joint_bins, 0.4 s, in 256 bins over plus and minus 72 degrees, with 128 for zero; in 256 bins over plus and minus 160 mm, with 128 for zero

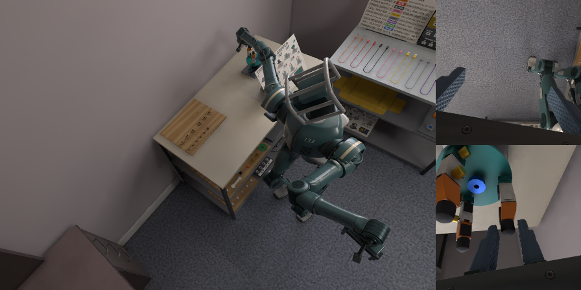R joints 79 130 -108 34 90 -65 62, -287 -821 204, -44 -24 -87, 45 -89 1, 26. L joints 104 -7 62 101 69 115 79, 314 475 397, 0 0 -100, 0 -100 0, 110. Torso joints 393. Base. Camera 714 412 1548, -21 -48 -85, -77 62 -15

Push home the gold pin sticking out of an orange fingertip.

122 131 133 135 129 124 125 61 128 128 128 128 128 128 128 255 128 128 128 128
